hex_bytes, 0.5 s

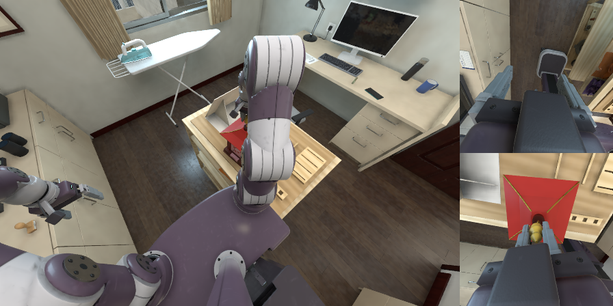R 80 546 497, 7 99 12, 86 0 -50, 27. L -507 550 110, 0 100 0, 79 0 61, 94. Base. Head -38 60. Camera 852, 0 87 50, 100 0 0

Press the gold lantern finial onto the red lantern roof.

7FA81687E800800800CF0809804802800800800000800800800800800
